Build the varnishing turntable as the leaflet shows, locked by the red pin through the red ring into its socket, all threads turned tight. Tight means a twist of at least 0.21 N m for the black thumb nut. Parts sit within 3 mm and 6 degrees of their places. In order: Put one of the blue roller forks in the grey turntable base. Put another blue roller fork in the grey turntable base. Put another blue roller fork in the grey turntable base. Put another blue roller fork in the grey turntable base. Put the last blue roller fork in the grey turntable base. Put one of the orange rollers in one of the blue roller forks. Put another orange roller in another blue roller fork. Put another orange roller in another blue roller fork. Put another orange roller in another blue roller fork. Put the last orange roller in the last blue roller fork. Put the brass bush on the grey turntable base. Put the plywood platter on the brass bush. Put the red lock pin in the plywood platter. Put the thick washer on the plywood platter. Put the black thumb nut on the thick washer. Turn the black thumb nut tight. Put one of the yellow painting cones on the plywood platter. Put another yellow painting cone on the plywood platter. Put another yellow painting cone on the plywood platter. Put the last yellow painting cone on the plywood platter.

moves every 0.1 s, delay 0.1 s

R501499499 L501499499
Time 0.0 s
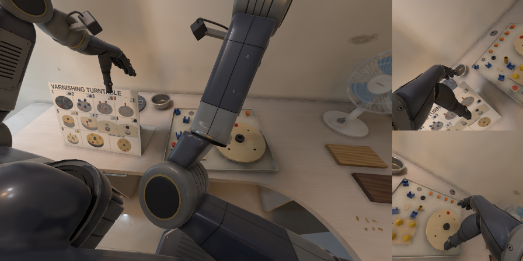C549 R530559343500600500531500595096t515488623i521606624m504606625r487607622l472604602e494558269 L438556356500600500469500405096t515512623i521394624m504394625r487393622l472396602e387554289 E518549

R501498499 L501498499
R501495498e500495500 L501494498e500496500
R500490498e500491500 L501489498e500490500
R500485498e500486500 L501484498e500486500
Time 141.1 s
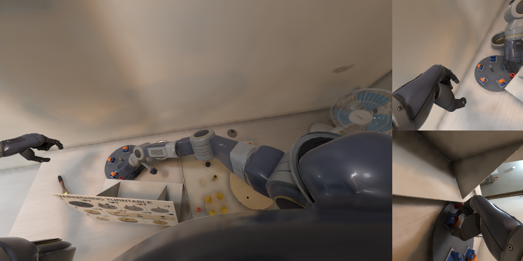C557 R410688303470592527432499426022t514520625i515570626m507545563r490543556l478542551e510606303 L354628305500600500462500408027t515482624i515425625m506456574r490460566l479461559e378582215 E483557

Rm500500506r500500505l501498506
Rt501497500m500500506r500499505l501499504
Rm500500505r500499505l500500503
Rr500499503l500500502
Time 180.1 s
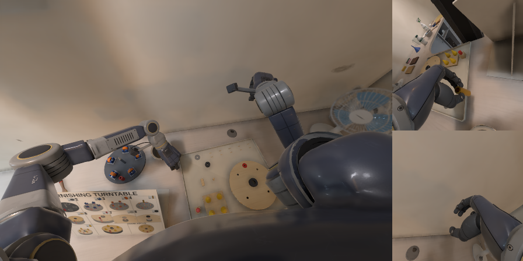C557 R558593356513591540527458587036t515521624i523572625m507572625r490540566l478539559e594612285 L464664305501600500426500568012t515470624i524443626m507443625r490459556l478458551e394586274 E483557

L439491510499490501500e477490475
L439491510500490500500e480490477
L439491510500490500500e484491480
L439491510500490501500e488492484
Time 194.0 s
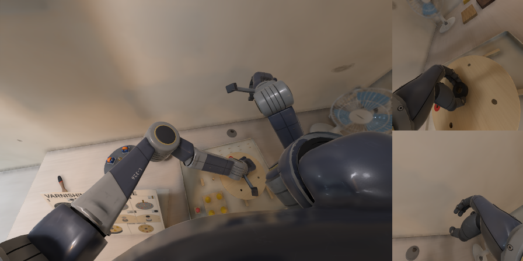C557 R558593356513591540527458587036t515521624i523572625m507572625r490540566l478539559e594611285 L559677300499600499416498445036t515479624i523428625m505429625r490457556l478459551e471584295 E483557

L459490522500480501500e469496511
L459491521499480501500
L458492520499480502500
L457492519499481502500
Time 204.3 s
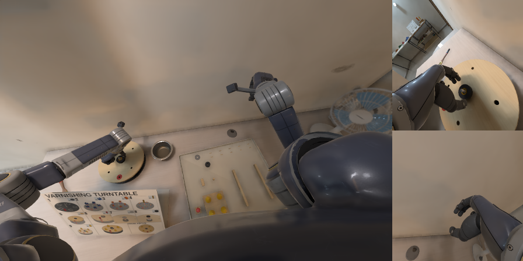C557 R558593356513591540527458587036t515521624i523572625m507572625r490540566l478539559e594612285 L394672317500600500599500516051t515487625i524420625m507420625r490459566l478461560e386589260 E483557

hold
L500489499t500497500i500501500m500501500
L500477499t501487498i500506499m500505499r500500499l500500498
L501464499500501500500t500496500i500502500m500501500r500501500l501500500
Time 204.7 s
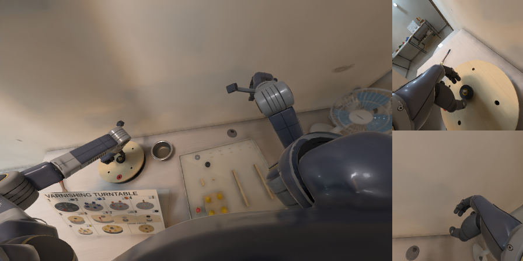C557 R558593356513591540527458587036t515521624i523572625m507572625r490540566l478539559e594612285 L394667317500600500599500516045t515482624i524423625m507422625r490459566l478461559e385587259 E483557

L502453498500502500500t501488498i500507499m500507499r500500499l501500499e489477497
L506443496500508500500t500504501i500500501m500501501r500500501l500500501e486468494
L512439492501516500500e485465488
L519445488501525500500e485465482
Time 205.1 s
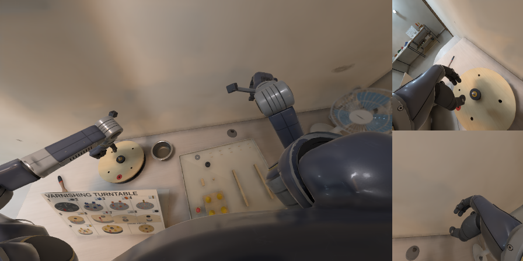C557 R558593356513591540527458587036t515521624i523572625m507572625r490540566l478539559e594612285 L396644316500600501600500504040t515480624i524425626m507425625r490460566l479461559e379575255 E483557

L523454486501532500500e487468478
L526464485501535499500e489472474
L526471484502535499500e491475470
L526477484502535499500e492477467
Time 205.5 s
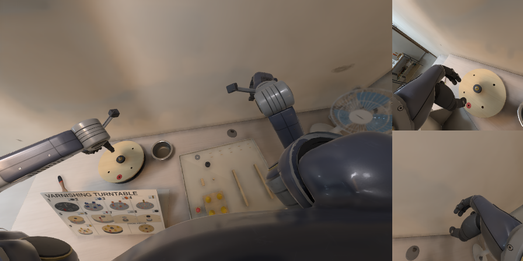C557 R558593356513591540527458587036t515521624i523572625m507572625r490540566l478539559e594612285 L407627310501600503589501455043t515482625i524424626m507424626r490460566l478461560e374562244 E483557

L526481485501535499500e494479465
L526484485501535498500e496481460
L526487485501535498500e498483458
L526489485501535498500e501484459
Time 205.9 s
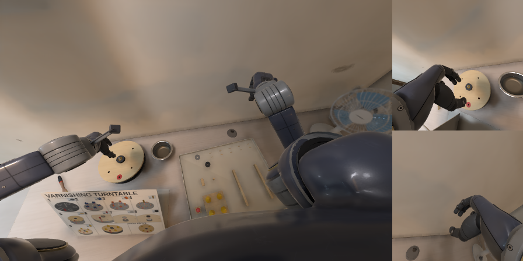C557 R558592356513591540527458587036t515521624i523572625m507572625r490540566l478539559e595611286 L418619304504600503554500416043t515482625i524424626m507424626r490460566l478461560e373553228 E483557

L526490485501535497500e505480462
L526492485501535497500e508476468
L526494485500536497500
L525495486500535497500e508479483
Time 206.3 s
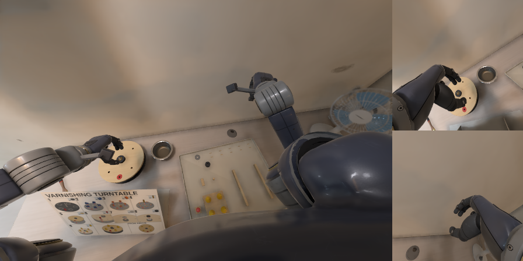C557 R558593356513591540527458587036t515521624i523572625m507572625r490540566l478539559e594612286 L430616297508600500503500400043t515482625i524424626m507424626r490460566l478461560e375543215 E483557

L525496487500535497500e504490490
L526497487500535497500e501498498
L526498487500535497500
L526499487499535497500
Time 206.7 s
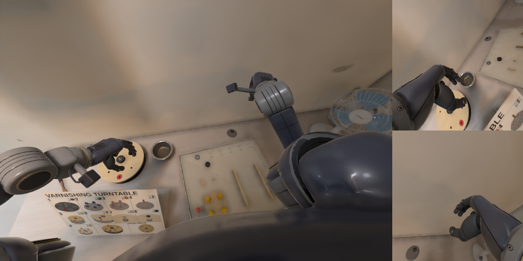C557 R558592356513591540527458587036t515521624i523572625m507572625r490540566l478539559e594612286 L441615291509599495453500412043t515482625i524424626m507424626r490460566l478461560e376541213 E483557

L527501486498536498500
L527502486499536498500e491528527
L527503486499535498500e494524535
L527504485498535499500e496521542
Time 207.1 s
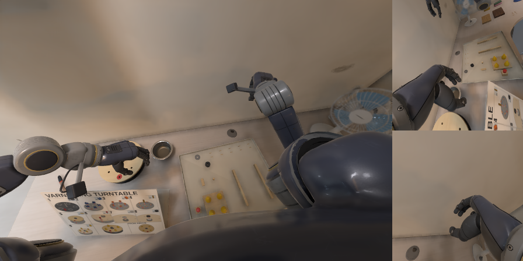C557 R558593356513591540527458587036t515521624i523572625m507572625r490540566l478539559e594612286 L453616285508599488414501448043t515482625i524424626m507424626r490460566l478461560e373553224 E483557

L527505485498536500500e499519549
L527506486498536500500e504516554
L527507485498535500500e510514557
L527509484498535500500e517512560
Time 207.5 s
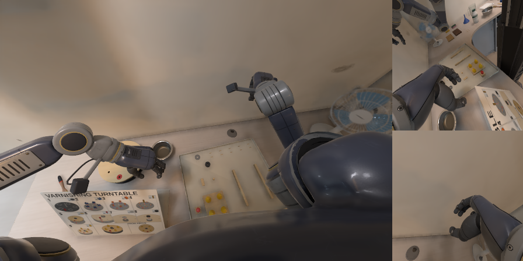C557 R558593356513591540527458587036t515521624i523572625m507572625r490540566l478539559e594612285 L464619278500599483400500500043t515482625i524424626m507424626r490460566l478461560e375560247 E483557

L527510485498535500500e523511561
L527511485498535500500e529511560
L528512484499535500500e537512558
L528514484499534501500e545512556
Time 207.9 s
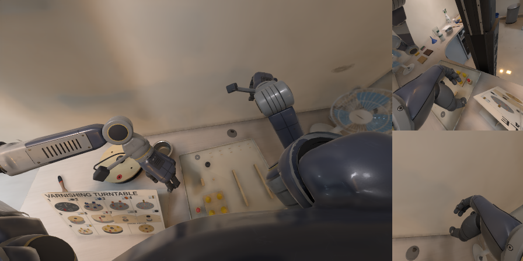C557 R558593356513591540527458587036t515521624i523572625m507572625r490540566l478539559e594612285 L475624272490598483414500551043t515482625i524424626m507424626r490460566l478461560e387565273 E483557

L527516484499534501500e550512551
L527518484499535501500e556513546
L527520483499535501500e563514540
L527523483499535501500e568513533
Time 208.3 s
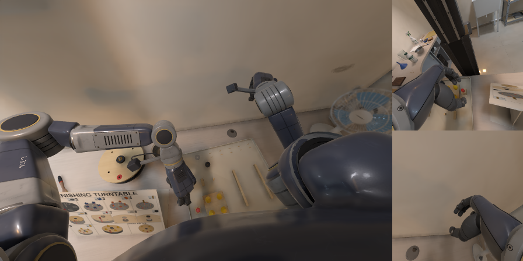C557 R558593356513591540527458587036t515521624i523572625m507572625r490540566l478539559e594612285 L488633265480597490457501590043t515482625i524424626m507424626r490460566l478461560e412570294 E483557

L526527483500535501500e571516524
L526533483500534502500e573516516
L525539483500533502500e573519506
L523547484500531501500e569524496
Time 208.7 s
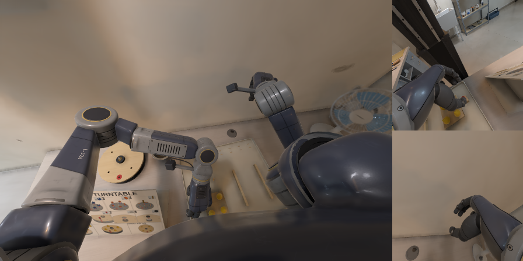C557 R558593356513591540527458587036t515521624i523572625m507572625r490540566l478539559e594612285 L498646259474597499501501600043t515482625i524424626m507424626r490460566l478461560e444578301 E483557

L519555486501527500500e559525489
L512555490501518500500e542525486
L505549495500509500500e524523486
L501538498500503499500e511518489
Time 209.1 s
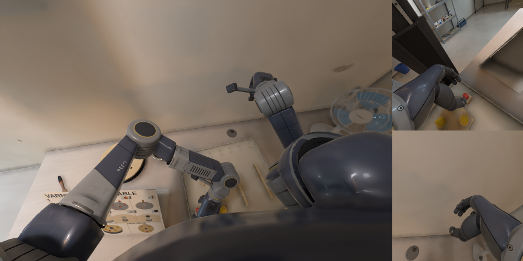C557 R558593356513591540527458587036t515521624i523572625m507572625r490540566l478539559e593611286 L503669256474596507530501595043t515482625i524424626m507424626r490460566l478461560e463589296 E483557

L500526499
L500513499
hold
hold
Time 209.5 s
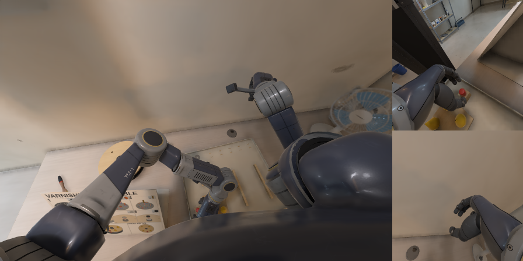C557 R558593356513591540527458587036t515521624i523572625m507572625r490540566l478539559e594612285 L504677256475597507530501595043t515482625i524424626m507424626r490460566l478461560e464592294 E483557

hold
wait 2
L498500498
hold
hold
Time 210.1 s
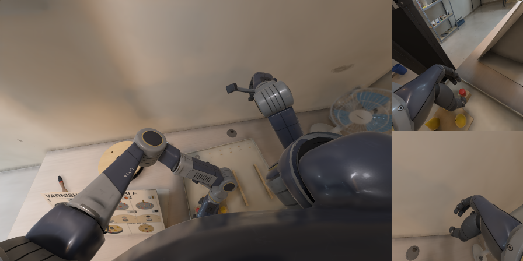C557 R558593356513591540527458587036t515521624i523572625m507572625r490540566l478539559e594612285 L504677256475597507530501595043t515482625i524424626m507424626r490460566l478461560e464592294 E483557

hold
L499505499t500494500i500507500m500506500
L499511499501500500500
L500514499t500494500i500507500m500506500
L500514499t500495500i500507500m500506500
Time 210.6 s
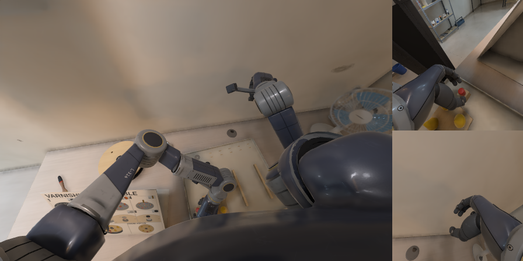C557 R558593356513591540527458587036t515521624i523572625m507572625r490540566l478539559e594612285 L504680256475597508530500595032t515477625i524430626m507429626r490460566l478461560e465594292 E483557

L500511499t500495500i500507500m500506500
L499508499t500495500i500507500m500506500
L499504499t500495499i500507499m500506499
Lt499495499i500507499m500506499
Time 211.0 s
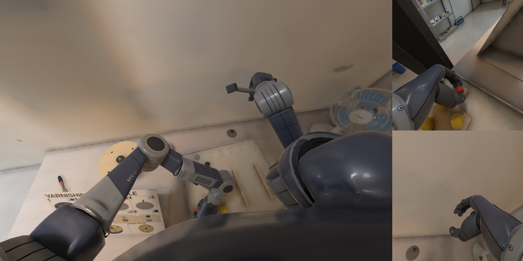C557 R558593356513591540527458587036t515521624i523572625m507572625r490540566l478539559e594612285 L504684256475596508530500595019t516471625i524439626m506437626r490460566l478461560e465597291 E483557

Lt499496500i500502500m500506500
Lt500499499i499502499m500501499
Lt501493498i499504498m499503498r500500498l501500498
L500499500t501487496i499507497m499505497r500500497
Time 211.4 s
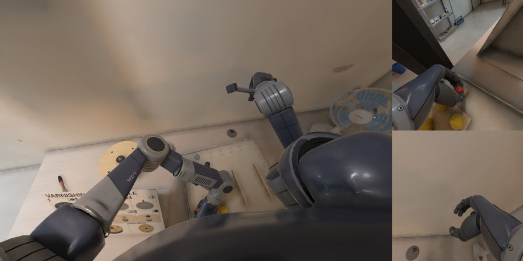C557 R558593356513591540527458587036t515521624i523572625m507572625r490540566l478539559e594612285 L504684256475597508530500595014t515470624i524441626m507439626r490460566l478461560e465597291 E483557

L500490499t501487496m500507497r500500497l501500497e500493505
L500479499i498508497m500507497r500500497e498487508
L500467499i498507498r500500497l500500498e495482511
L500458499r500500497l500500498e493479512
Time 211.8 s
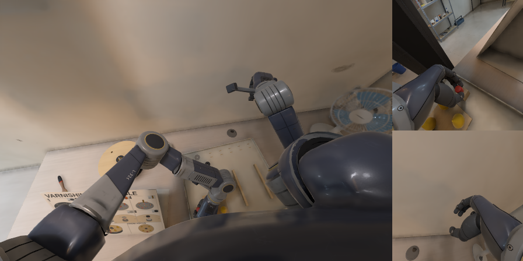C557 R558593356513591540527458587036t515521624i523572625m507572625r490540566l478539559e594612285 L504678256475597508530500595012t515468624i524442625m506439625r490460562l479461556e464592294 E483557

L498449500r500500497l500500498e490476513
L497441501r500500497l501499498e488472514
L493438505500498500500e483469514
L487439510501495500500r500499498l500499498e474468513
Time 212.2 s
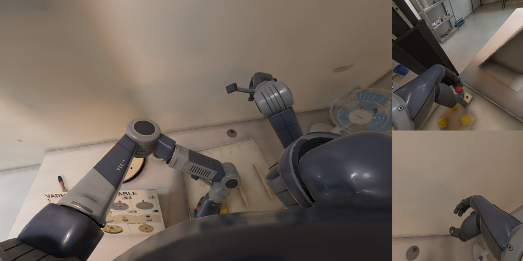C557 R558593356513591540527458587036t515521624i523572625m507572625r490540566l478539559e594612286 L503655257476597508530499595012t515468624i524442625m506440625r490460559l479460554e458579300 E483557

L478443517501492500500e461467511
L470449524501489501500e452469507
L461459529502487501500r499499499l500499499e442473501
L455468532502485500500e435477493
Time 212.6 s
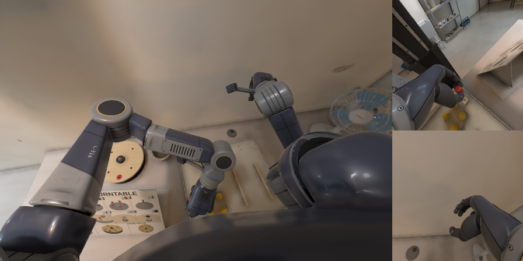C557 R558593356513591540527458587036t515521624i523572625m507572625r490540566l478539559e594612286 L493631266475597507517497599012t515468624i524442625m506440625r490459557l479459552e438566303 E483557

L449477532502484500500e431482484
L445484531502484501500r500498499e433484477
L443492528502484501500e439487471
L442498525503484501500e442490465
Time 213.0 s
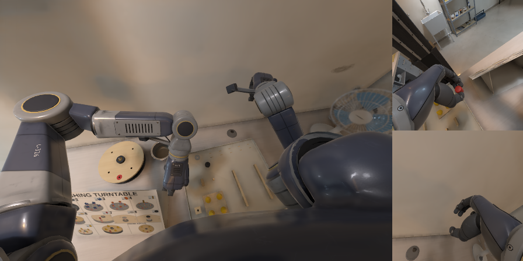C557 R558593356513591540527458587036t515521624i523572625m507572625r490540566l478539559e594612285 L471622280474597504493494600012t515468624i524442625m506440625r490457556l478458551e409559293 E483557

L440504523503484501500e448494461
L439508520503484501500e456496460
L439513516502484501500e464498461
L439517512502485501500e469501461
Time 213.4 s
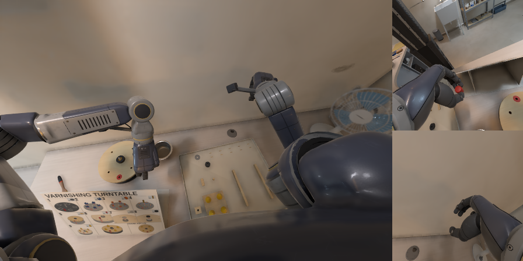C557 R558593356513591540527458587036t515521624i523572625m507572625r490540566l478539559e594612285 L444625289473596501469491595012t515468624i524442625m506440625r490457556l478458551e389557276 E483557

L440522509503485502500e475504464
L442526506503485502500e481508467
L446532503502486501500e485511471
L450538501502488501500e490517477
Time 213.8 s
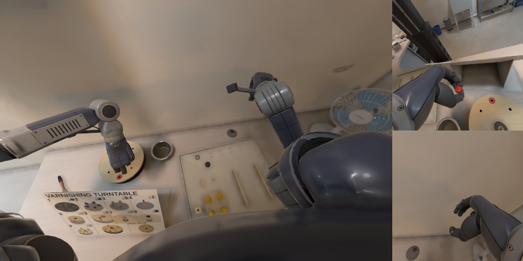C557 R558593356513591540527458587036t515521624i523572625m507572625r490540566l478539559e594612285 L418635293472596497448487585012t515468624i524442625m506440625r490457556l478458551e379560261 E483557

L457544499502490502500e495522485
L466549498502491502500e499523492
L479547498501494501500
L490542498
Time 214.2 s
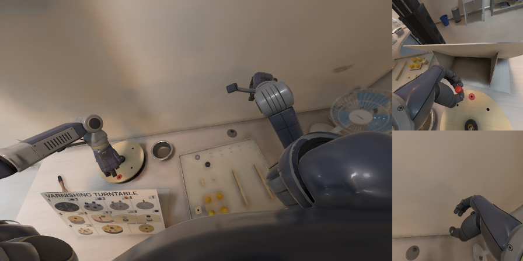C557 R559593356513591540527458587036t515521624i523572625m507572625r490540566l478539559e595612285 L401655293471596494436485575012t515468624i524442625m506440625r490457556l478458551e379570256 E483557

L497532499
L500522499
L501511499
hold
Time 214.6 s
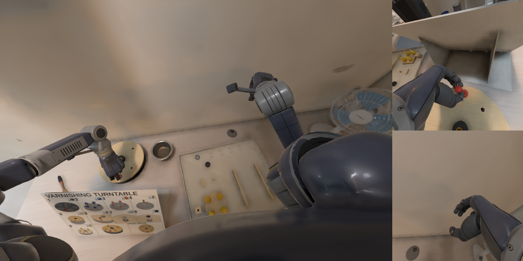C557 R558593356513591540527458587036t515521624i523572625m507572625r490540566l478539559e594612285 L399668293471596494436485575012t515468624i524442625m506440625r490457556l478458551e380577257 E483557

hold
hold
hold
L501499500
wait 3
L501504497501498500500e500499500
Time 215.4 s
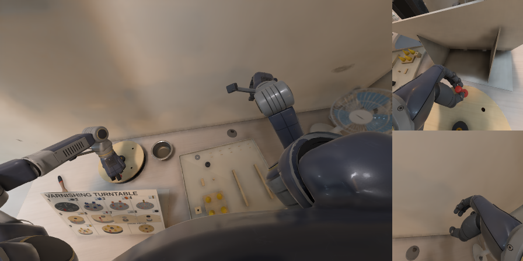C557 R558593356513591540527458587036t515521624i523572625m507572625r490540566l478539559e594612285 L400668293471596495436485575012t515468624i524442625m506440625r490457556l478458551e380577257 E483557

L501508496502498500500
L501507497
L500504498
L500502498499500500500
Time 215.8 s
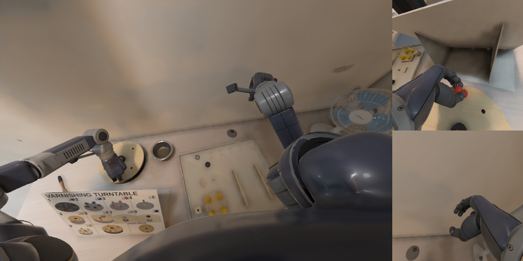C557 R558593356513591540527458587036t515521624i523572625m507572625r490540566l478539559e594612285 L400671292471596496434483574012t515468624i524442625m506440625r490457556l478458551e380578256 E483557

L501502499498500499500
L499502502494500495500
L496503504491500492500
L497502503494500494500
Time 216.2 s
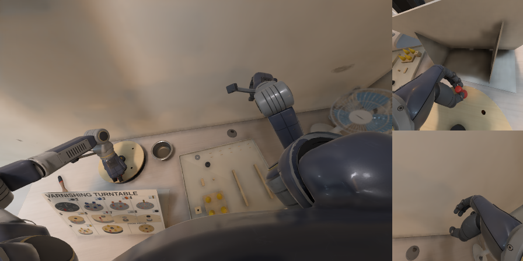C557 R558593356513591540527458587036t515521624i523572625m507572625r490540566l478539559e594612285 L399672293476596489434492574012t515468624i524442625m506440625r490457556l478458551e383581260 E483557

L499500501498500497500
hold
hold
L499502499499499499500
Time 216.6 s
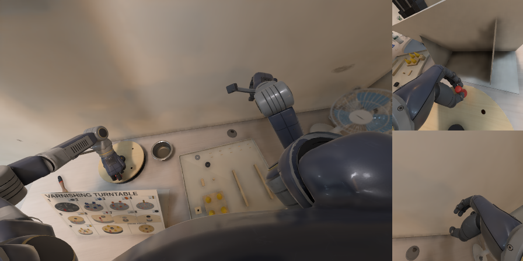C557 R558593356513591540527458587036t515521624i523572625m507572625r490540566l478539559e594612285 L399673293480597486433497575012t515468624i524442625m506440625r490457556l478458551e384582261 E483557

L498505500498499498500
L499507500
L500507499
L500507499
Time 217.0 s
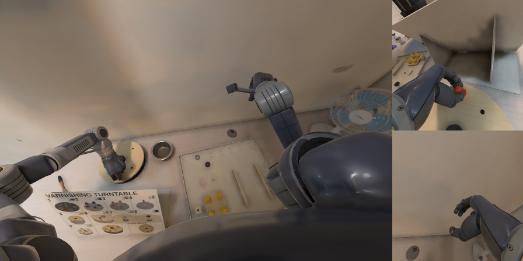C557 R558593356513591540527458587036t515521624i523572625m507572625r490540566l478539559e594612285 L398675293482597484433500574012t515468624i524442625m506440625r490457556l478458551e386585262 E483557

L500507499
L500506499
L500505499
hold
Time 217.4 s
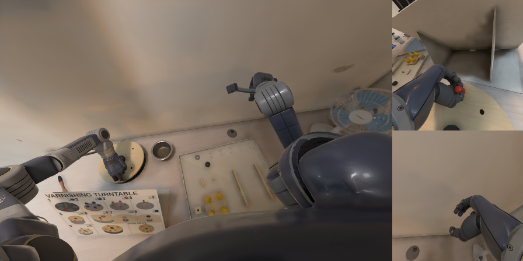C557 R558593356513591540527458587036t515521624i523572625m507572625r490540566l478539559e594612285 L398678293482597484433500574012t515468624i524442625m506440625r490457556l478458551e387586263 E483557

hold
hold
hold
hold
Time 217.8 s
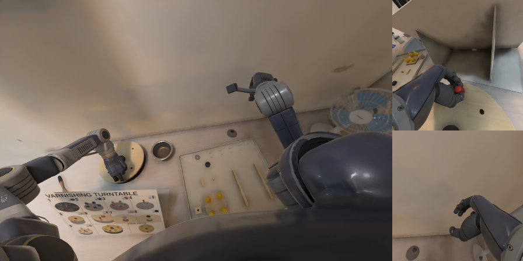C557 R558593356513591540527458587036t515521624i523572625m507572625r490540566l478539559e594612285 L398679293482597484433500574012t515468624i524442625m506440625r490457556l478458551e387586263 E483557

hold
L500501499
hold
hold
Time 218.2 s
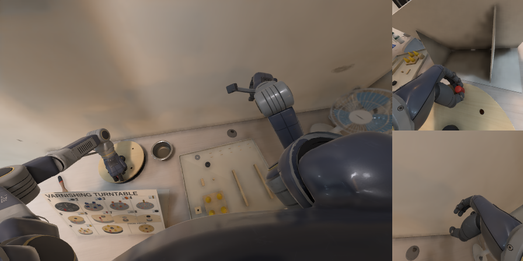C557 R558593356513591540527458587036t515521624i523572625m507572625r490540566l478539559e594612285 L398679293482597484433500574012t515468624i524442625m506440625r490457556l478458551e387587263 E483557

hold
Lt500491497i499506498m500505498
Lt500497499i500502499m500502499
Lt500501500i500499500m500499500
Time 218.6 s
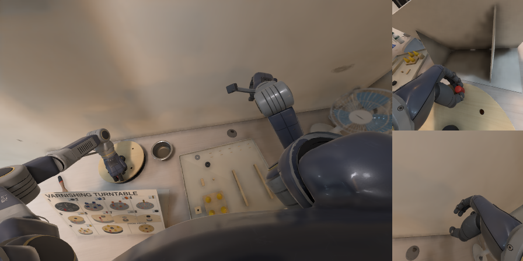C557 R558593356513591540527458587036t515521624i523572625m507572625r490540566l478539559e594612285 L398679293482597484433500574012t515469624i524442625m506440625r490457556l478458551e387587263 E483557

Lt500502500i500497500m500498500
Lt500503500i500496500m500496500
Lt500504500i500496500m500495500
Lt500507500i500490500m500490501r500502503l500501501
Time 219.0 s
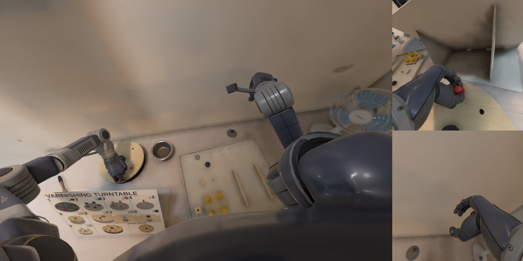C557 R558593356513591540527458587036t515521624i523572625m507572625r490540566l478539559e594612285 L398679293482597484433500574018t515471624i524439625m506438624r490457556l478458551e387587263 E483557

Lt500504500m500490501r500503504l501502505
Lt500502501m500490502r500501505l500501504
Lt500501501m500492502r500501503l500501502
Lr500500502l500500502
